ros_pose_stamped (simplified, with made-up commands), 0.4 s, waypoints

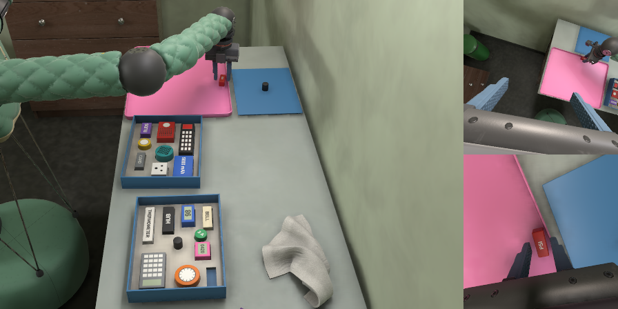R 853 65 31, 0 0 -100, 97 -24 0, 34. L 584 386 478, 43 0 -90, 0 -100 0, 110. Base. Camera 659 -1447 966, 12 75 -65, 99 -14 2
right_pose: {position: {x: 0.8533, y: 0.0648, z: 0.0313}, orientation: {x: 0.787, y: 0.617, z: 0.000, w: 0.002}}
right_gripper: {position: 0.0339}
left_pose: {position: {x: 0.5837, y: 0.3862, z: 0.4779}, orientation: {x: -0.975, y: 0.000, z: -0.222, w: 0.001}}
left_gripper: {position: 0.1100}
base: {forward: 0.0000, left: 0.0000, turn_left: 0.000}

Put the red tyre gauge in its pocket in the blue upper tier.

right_pose: {position: {x: 0.8535, y: 0.0649, z: 0.0317}, orientation: {x: 0.784, y: 0.621, z: 0.001, w: 0.002}}
right_gripper: {position: 0.0000}
left_pose: {position: {x: 0.5840, y: 0.3862, z: 0.4778}, orientation: {x: -0.976, y: 0.000, z: -0.218, w: 0.000}}
base: {forward: 0.0003, left: 0.0003, turn_left: 0.000}
